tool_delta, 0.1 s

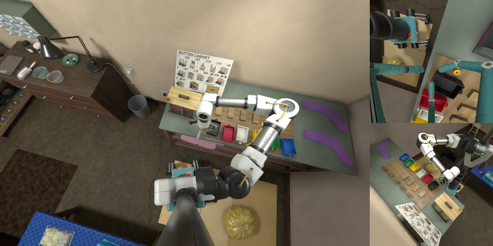R 125 945 282, 8 99 -12, 45 7 89, 38, tips 0 -25 167, 22 13 168, -22 13 167. Base. Camera 1033, 0 94 35, 100 0 0

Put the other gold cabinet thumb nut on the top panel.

R505561533502498450501t500499500i500499500m500500500 B500500500
